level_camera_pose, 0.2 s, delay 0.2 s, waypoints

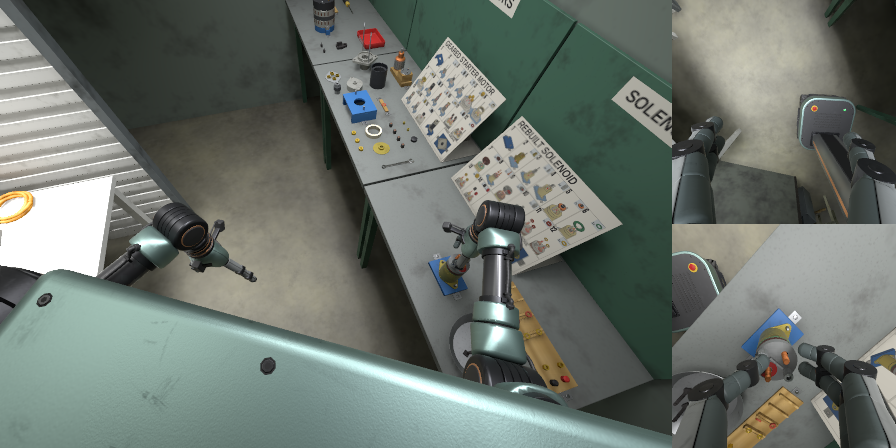R 349 718 322, 5 99 11, 43 -12 90, 31, tips 0 -25 146, 12 23 146, -12 23 147. L -287 681 256, 0 100 0, 97 0 -25, 126, tips 0 75 145, 12 -74 147, -12 -74 147. Base. Camera 1660, 0 86 50, 100 0 0
R587680331505599511543488590031t500500500i500500500m500500500 L428670314500600500597500475126t500500500i500500500m500500500 B500500500

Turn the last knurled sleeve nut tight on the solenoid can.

R591681327512599503597487520033t500497501 L429670314500600500597500475126
